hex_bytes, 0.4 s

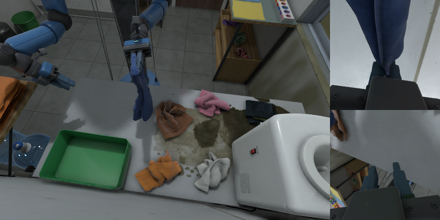R -424 574 418, 55 84 6, -83 55 -9, 30. L -90 405 367, 2 0 -100, 99 -16 2, 9. Base. Camera 1540, 2 89 46, 100 -2 0

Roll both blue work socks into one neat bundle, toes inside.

800800800800800800AD7800800800800800800EFE800800800
